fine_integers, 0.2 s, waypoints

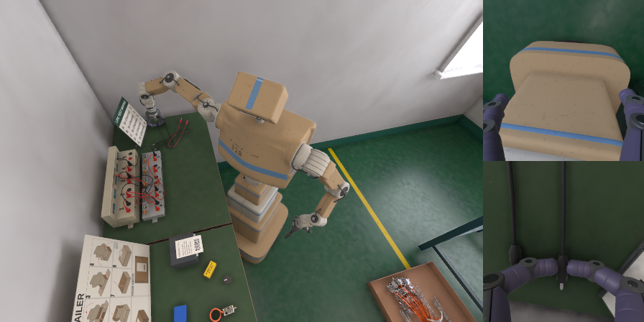R 54 -762 806, -1 -5 -100, 88 -47 1, 7, tips 0 -13 129, 0 10 129. L 26 313 502, -13 -23 -96, 99 7 -15, 126, tips 0 75 146, 0 -74 147. Base. Camera 664 326 1890, -51 -33 -80, -57 82 2
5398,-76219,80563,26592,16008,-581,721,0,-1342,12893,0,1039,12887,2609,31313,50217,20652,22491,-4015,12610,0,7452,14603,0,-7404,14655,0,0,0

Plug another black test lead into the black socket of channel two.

6547,-76235,84397,25929,16041,163,0,0,-910,12680,0,451,12593,2588,31373,50188,20642,22478,-4035,12610,0,7454,14602,0,-7404,14655,4,-2,1
